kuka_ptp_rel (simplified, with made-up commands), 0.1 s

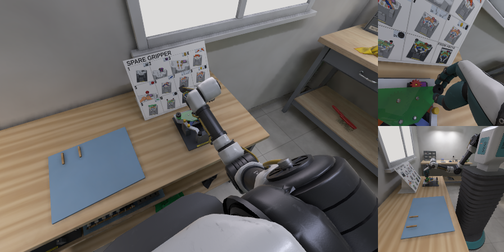R joints 17 18 91 -4 -78 39, 513 -403 887, 0 2 -100, 78 -63 -1, 18, tips 15 31 124, 24 63 125, 6 64 125, -10 41 56, -22 41 51. Torso joints 400. Base. Head -31 53. Camera 60 -43 1493, 51 -31 -80, -52 -85 0

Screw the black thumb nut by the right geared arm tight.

PTP_REL {A1 3.25, A2 -2.36, A3 -5.11, A4 -6.31, A5 -4.29, A6 10.35}
GRIP(2.8)
